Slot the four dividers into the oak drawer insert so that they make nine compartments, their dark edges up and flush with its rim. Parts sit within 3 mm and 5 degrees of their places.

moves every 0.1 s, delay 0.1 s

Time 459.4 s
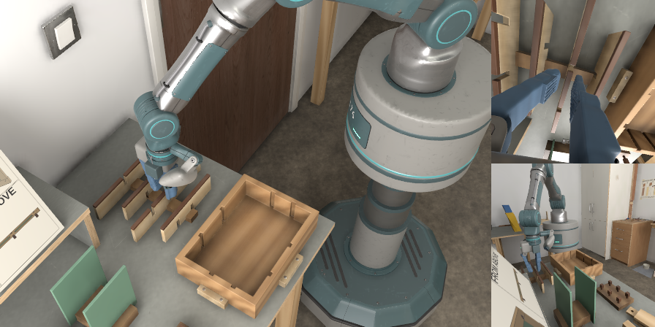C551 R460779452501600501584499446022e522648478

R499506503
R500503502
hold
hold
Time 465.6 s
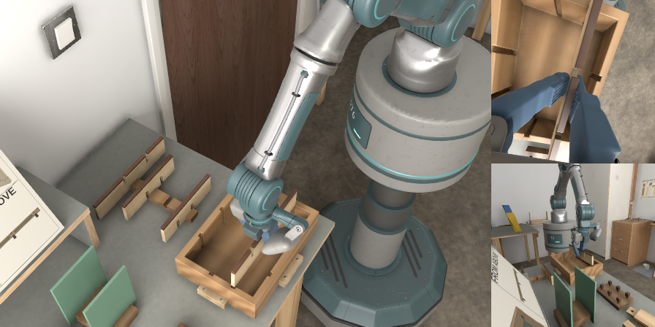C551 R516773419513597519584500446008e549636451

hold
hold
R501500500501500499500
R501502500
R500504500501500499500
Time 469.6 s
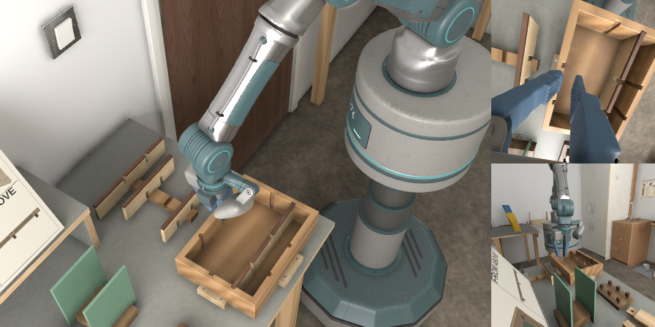C551 R487767436511598514584499446018e535636467

R448498534496500504500
R449498534496500504500
R449499534496500504503
R450499533496500504500
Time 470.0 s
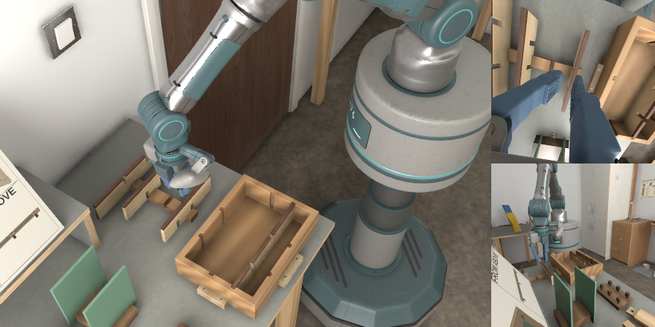C551 R464767450506600507584499446018e526642478

R452499532497500503500
R457499528497500503500
R465500523497500503500
R476504517498500503500
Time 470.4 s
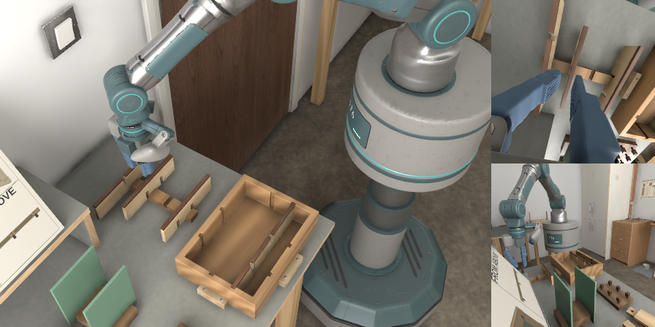C551 R443767463503600502584499446021e518650486

R484509510
R492510505
R498508502
R500503501
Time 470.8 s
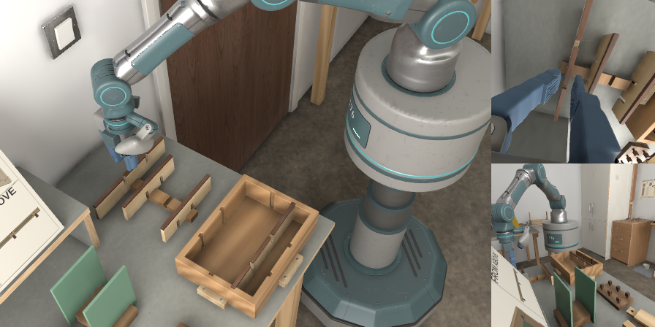C551 R437771467501600501584499446021e515655488

R501500500
hold
hold
R502505500
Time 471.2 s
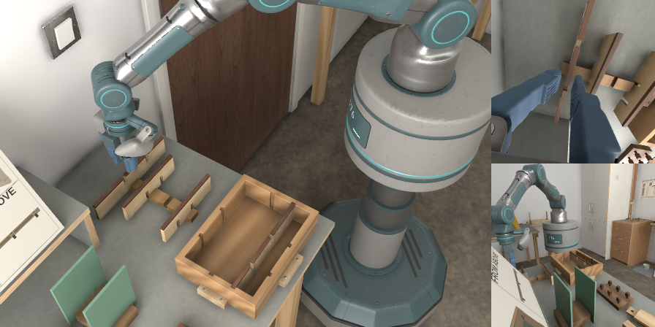C551 R437772467501600501584500446021e515656488

R502511500499499500500
R502516501
R501516501
R500515501
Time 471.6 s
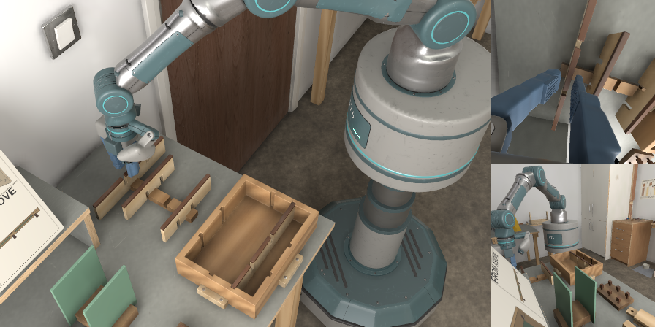C551 R437777467501600500584499446021e514658488

R499511502
R499507502
R500503502
R500500501
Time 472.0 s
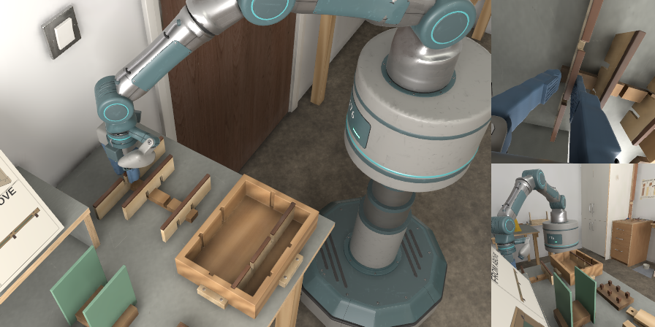C551 R436782467501600500584499446021e512663488

hold
hold
R501498501500500500479
hold
hold
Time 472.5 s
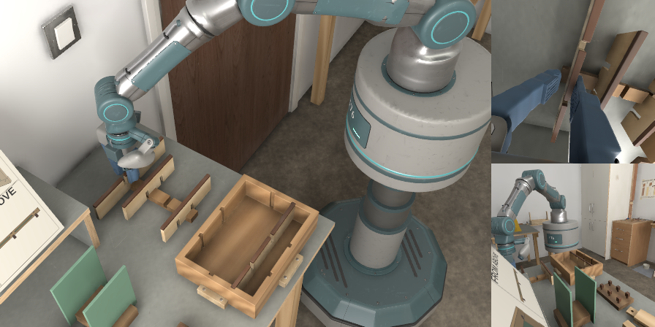C551 R436783468501600500584499446017e512663488

R501499500
hold
hold
R502492500
R502484500
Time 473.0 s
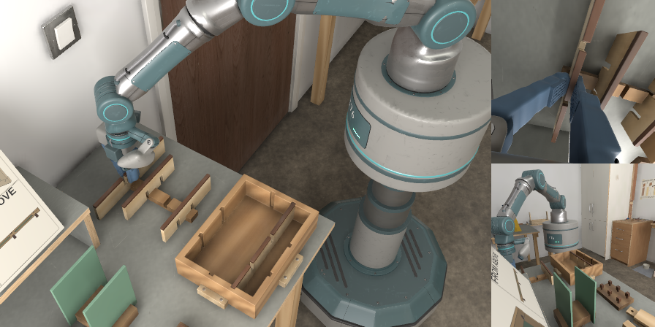C551 R436783467501600500584499446008e512663488

R501470501
R501460501
R502454500500501500500
R504457499500503500500
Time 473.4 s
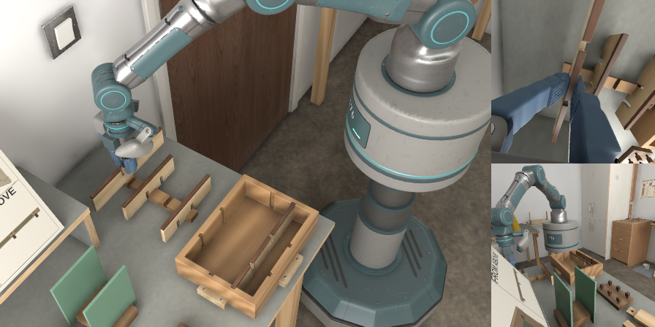C551 R436771467500600500584499446008e515656488

R506468497500508500500
R510481495500513499500
R516492491500520499500
R521497487500528500500
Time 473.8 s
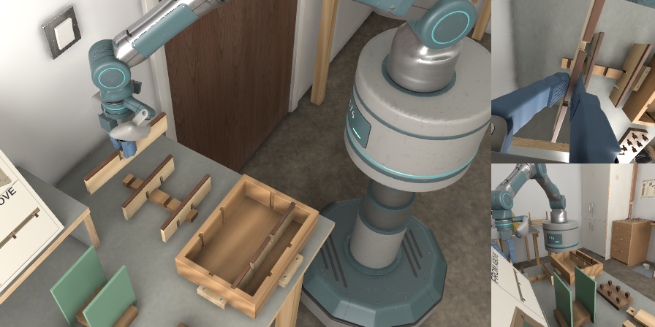C551 R438758466501600500577499437008e519646489

R527498483500536500500
R532498480500541500500
R535498478500545500500
R536498478500548500500
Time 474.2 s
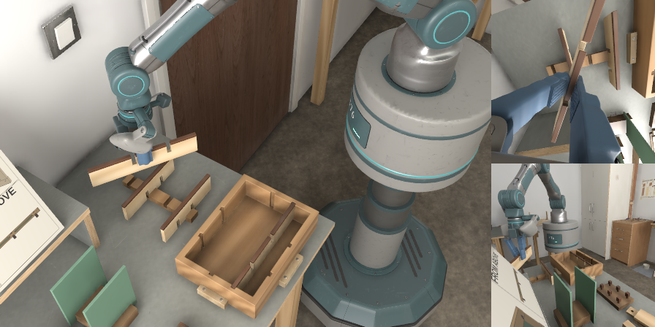C551 R451757458500600500528500404008e527637483

R536499478499549499500
R536499478499550499500
R536498478500550500500
R536498478500549500500
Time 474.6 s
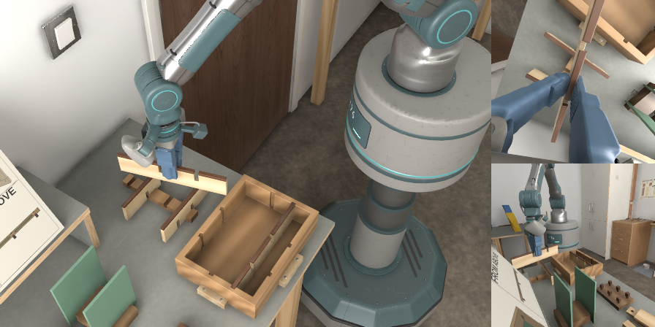C551 R465757449500600500463500407008e532632479

R536499478500549500500
R536499478500550499500
R536498478500549499500
R535498478500548500500
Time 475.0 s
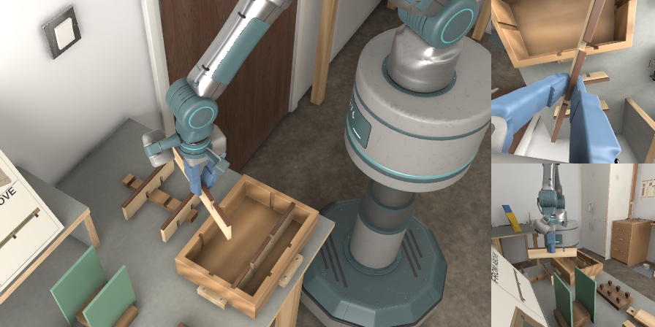C551 R481758439500600501409500458008e540626474

R534499480500545500500
R530498483499541500500
R525498486499534499500
R520499489500527499500
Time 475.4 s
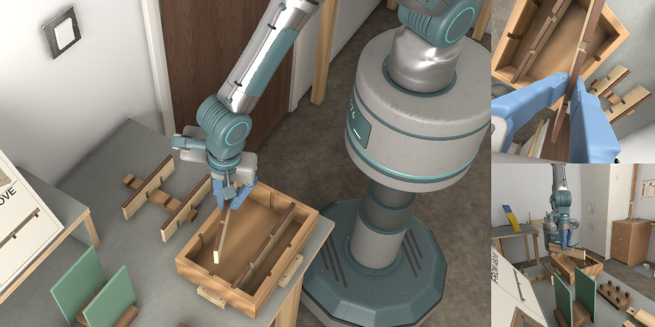C551 R495757430499600501403499524008e548623469

R514499493500518499500
R509500496500511500500
R504507499500506500500
R502514500
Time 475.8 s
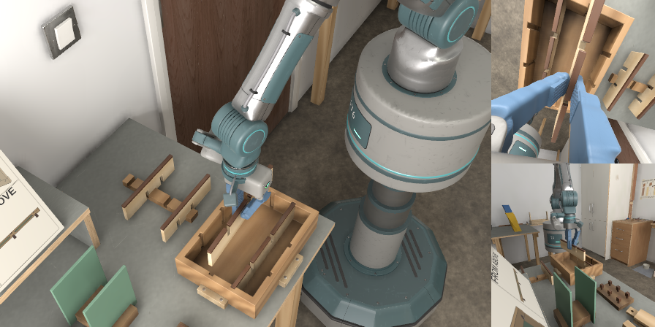C551 R501758426500600502415499552008e550622466

R501516500
R501513501
R501506501
hold
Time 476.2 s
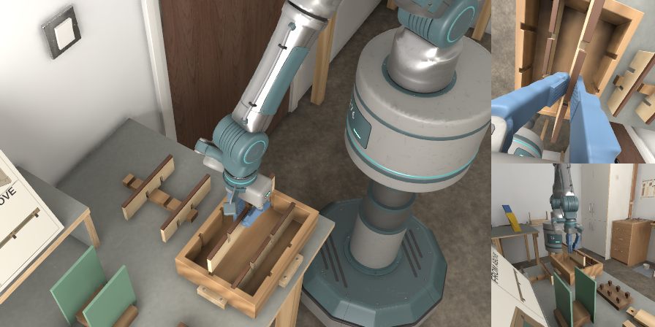C551 R501765425501600502416500554008e548626464

hold
hold
hold
R501500502499501500500
R502502503
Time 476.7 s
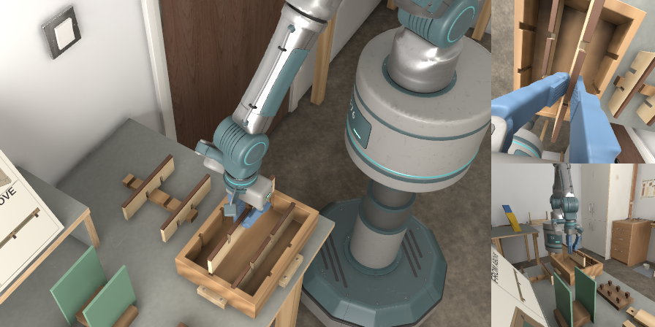C551 R501765425501600502416500554008e548626464

R502504503
R501505502
R501507501500500501500
R501509501
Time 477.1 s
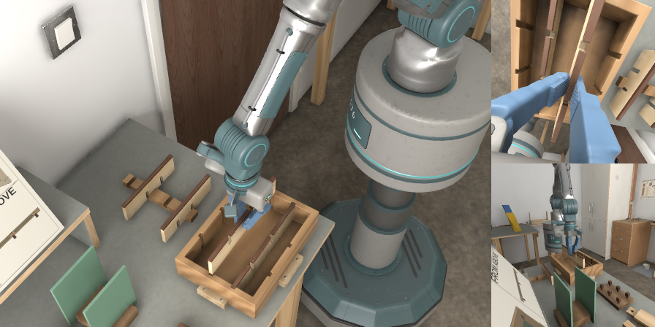C551 R502768426500600501416500554008e547627463

R501513501
R500517501
R500519501
R501519501
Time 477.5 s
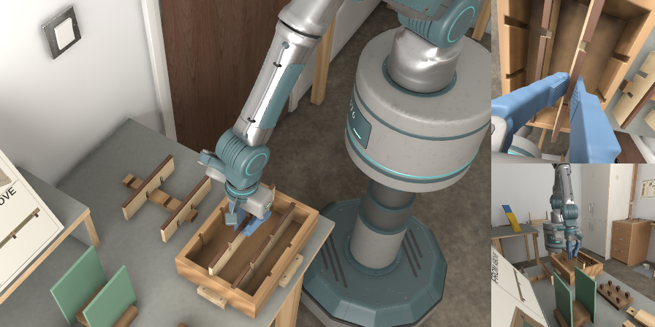C551 R502776426500600501416499554008e544633460

R501514501
R501510502
R501506501
R501503501
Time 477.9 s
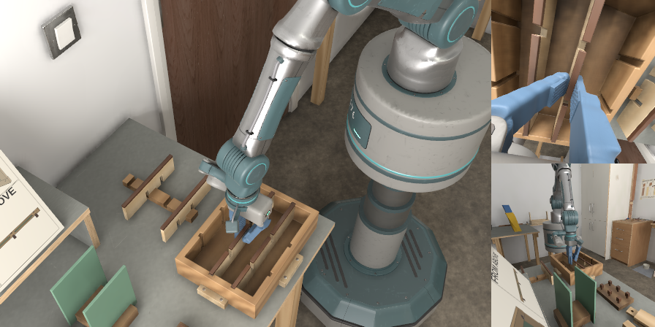C551 R502781426500600501416499554008e542636459

hold
R501500501
hold
hold
R501500501500501500510
R501500501500501500507
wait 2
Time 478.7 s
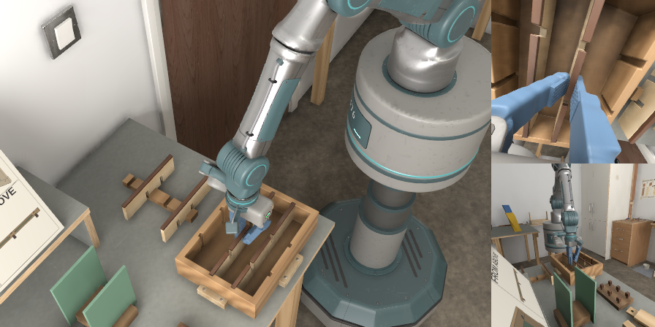C551 R502782426500600501416499555010e542636459

hold
hold
hold
hold
R500492502
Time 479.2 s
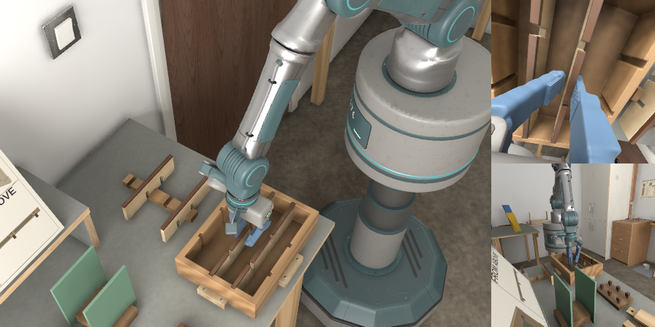C551 R502782426500600501416499555015e542637458

R499484502
R499475502
R498470503
R489473508
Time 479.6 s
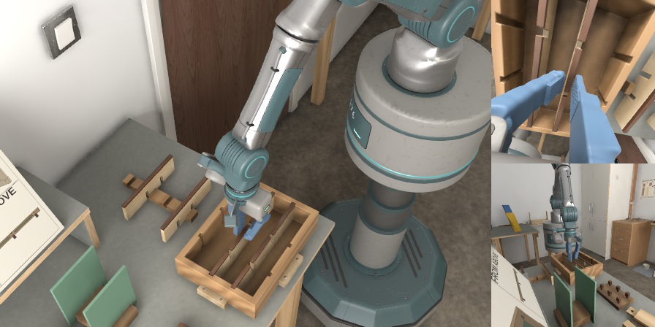C551 R501774426500600501416499555015e543633461

R477480514500499500503
R464489520
R457496524500500500505
R454500526
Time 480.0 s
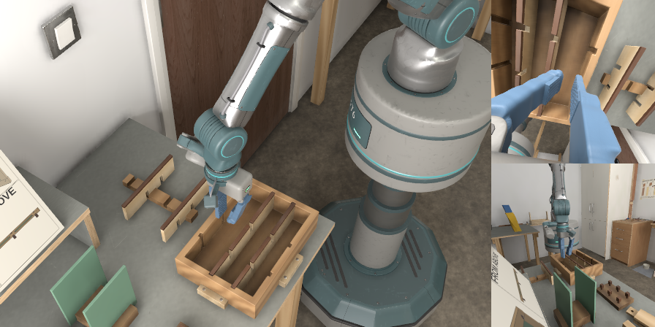C551 R489768433500600501416500554020e542629467

R455501526
R460503523
R467507520
R480507512499499501500
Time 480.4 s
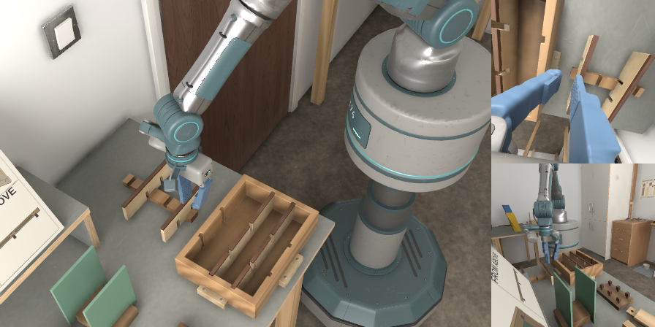C551 R470769443501600501416500554020e532636473

R492505506
R499502502500500501500
hold
hold
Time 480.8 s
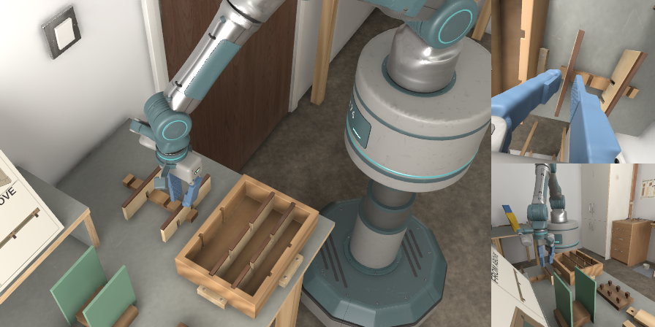C551 R466772445500600500416500554020e528640475

R501504500
R501511499501501500500
R501516499
R502518500
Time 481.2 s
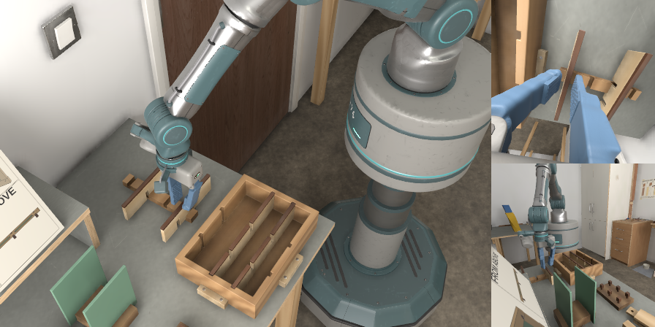C551 R466776444500600501416500554020e527643473

R503515501
R503511500
R503506500
R502503500
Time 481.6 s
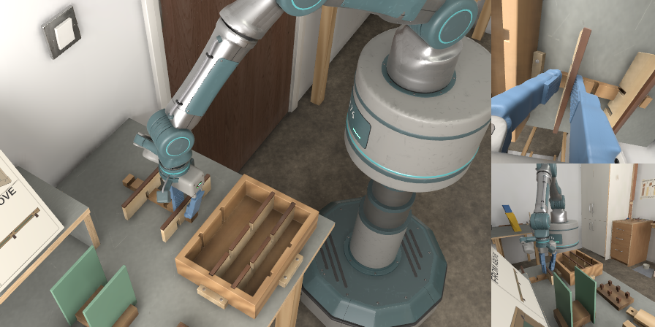C551 R467782444500600501416500554020e525646473

hold
R501499501
R501499501500500500480
hold
hold
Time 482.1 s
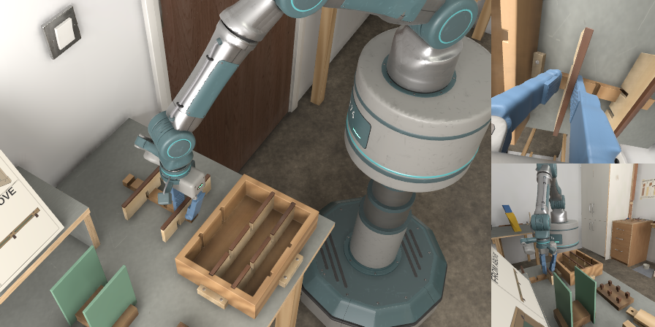C551 R467783444500600501416500554020e525647472

R501498501
hold
hold
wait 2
R501492501
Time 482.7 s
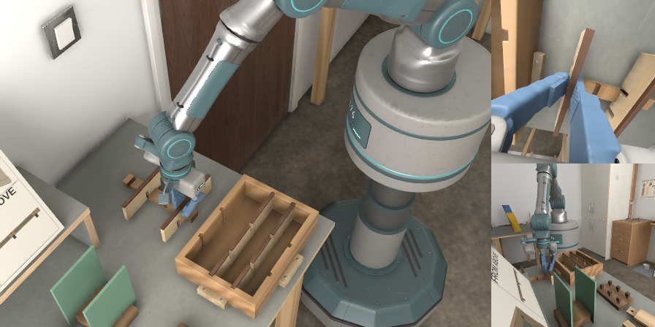C551 R467783444500600501416500554008e525647472

R501484501
R501471501
R501460501500499500500
R504454500500496499500
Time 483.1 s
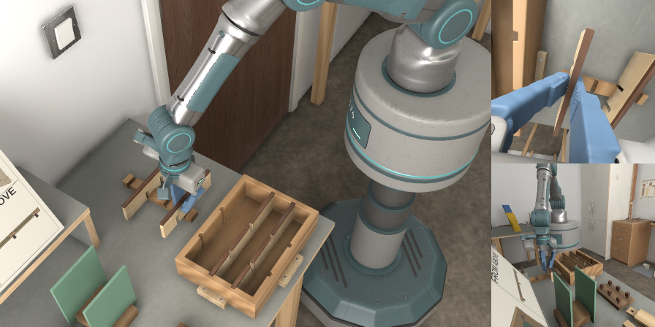C551 R467776444500600501416499554008e527642473

R509457498500492499500
R519469493500482499500
R530481489500471500500
R539491485500462500500
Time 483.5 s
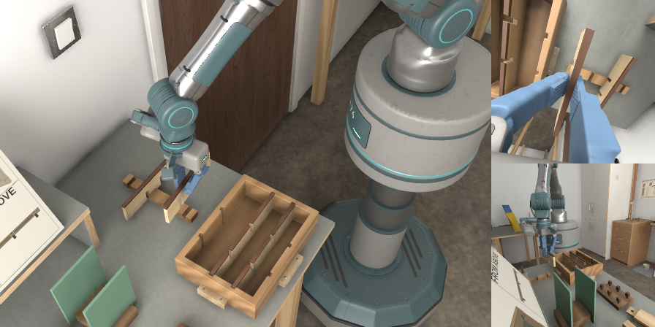C551 R471759442500600501409500541008e535631475

R544496482500456500500
R546499481500454499500
R546499482500454499500
R544498482499454499500
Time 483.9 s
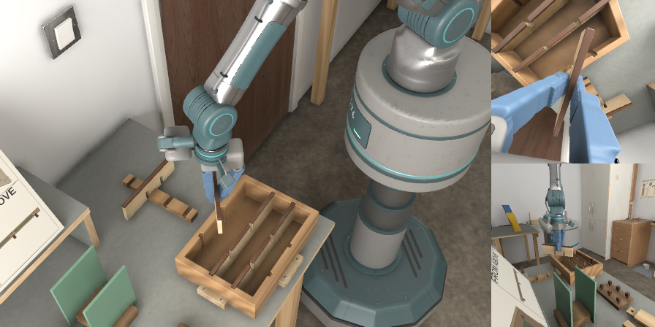C551 R492757433500600501405500470008e547622470

R543498483499456499500
R536499486500464500500
R527501490500474500500
R516507495499485499500
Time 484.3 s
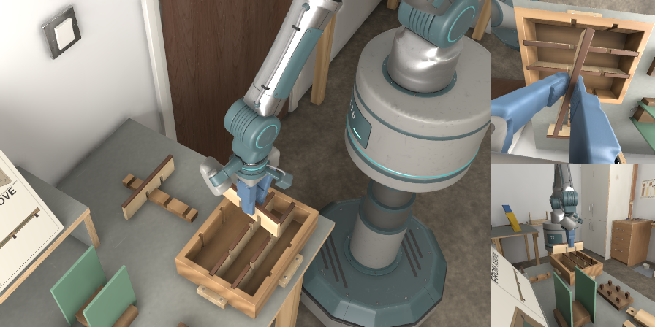C551 R509757426499600501438500421008e555619466

R506514499499493499500
R502516501
R501513501
R502507501
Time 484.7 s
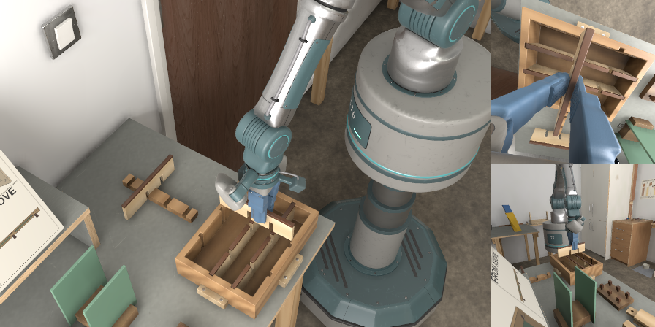C551 R511764425500600500447500415008e553622464

hold
hold
hold
R499500501
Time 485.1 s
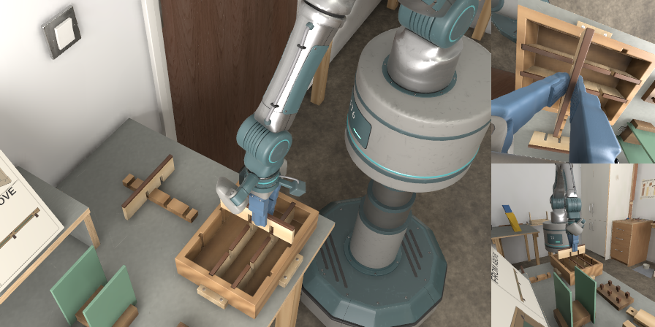C551 R512765425500600500447500415008e553623463

R498503502500501501500
R499505502
R501505501
R501506501
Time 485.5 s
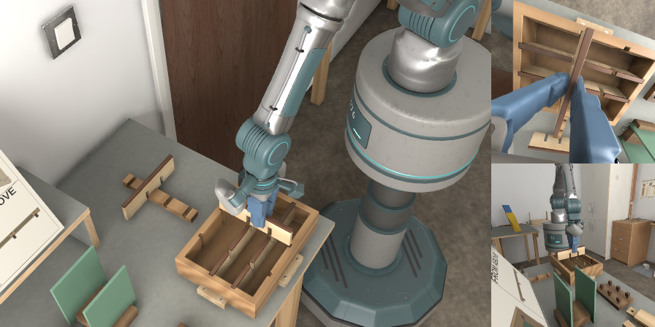C551 R511767426500600500446500416008e552624463

R501508501
R500511501
R500513501
R501512501
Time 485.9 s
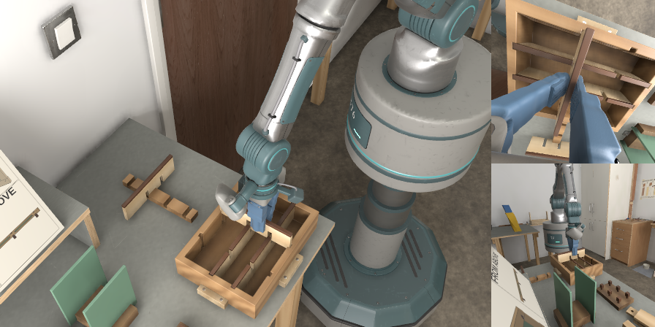C551 R511772426500600500446500416008e550626461

R501510501
R501512501
R501514501
R500512501
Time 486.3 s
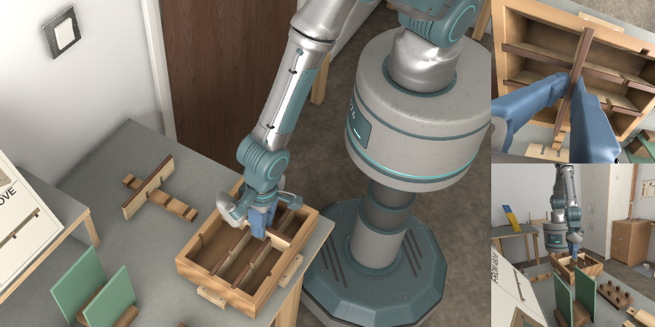C551 R511778426500600500446500416008e548630459

R500508501
R501505501
R501503501
R501501501
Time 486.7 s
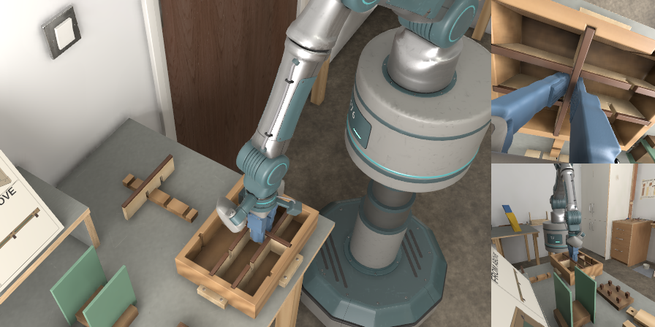C551 R511782426500600500446500416008e546633457

hold
hold
R501500501500500500510
R501500501500500500507
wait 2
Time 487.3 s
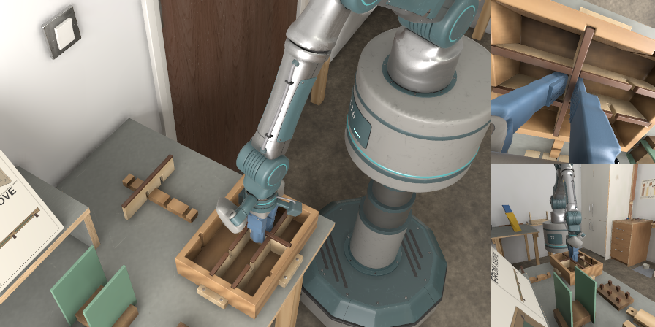C551 R511782426500600500446500416017e546634457

hold
hold
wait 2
R500491501
R500483500
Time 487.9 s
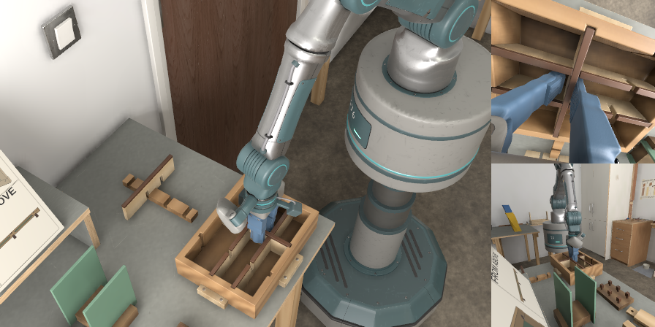C551 R511782426500600500446500416015e546634457

R500474500
R499469502500499500500
R493472506500494500500
R486481510500489500500
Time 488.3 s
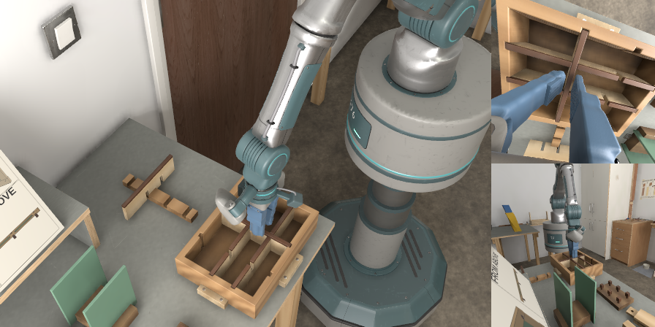C551 R510772425499600500446500416015e549627461

R474491517501481500500
R464496524501473500503
R456499529500467500500
R452499531500464500500
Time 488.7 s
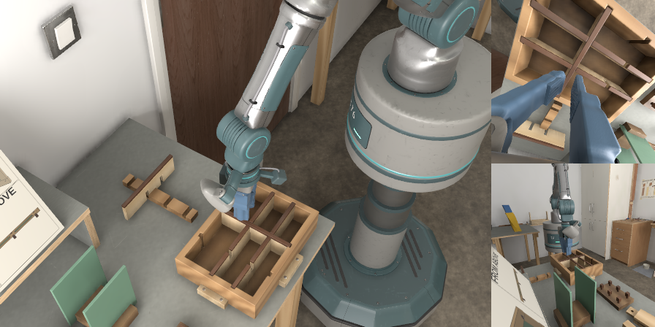C551 R497768434500600500478500402018e543627469

R450498532500462500500
R450498533501461501500
R450498533500461501500
R451499532500462500503
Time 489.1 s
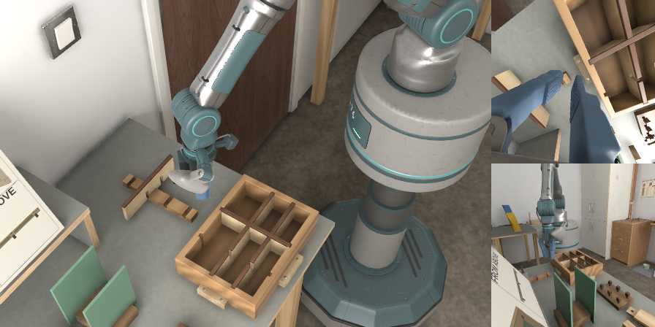C551 R477767445500600500528500404018e534632475

R453499530501464500500
R458500527501468501504
R468503521500475501500
R478507515500482501500
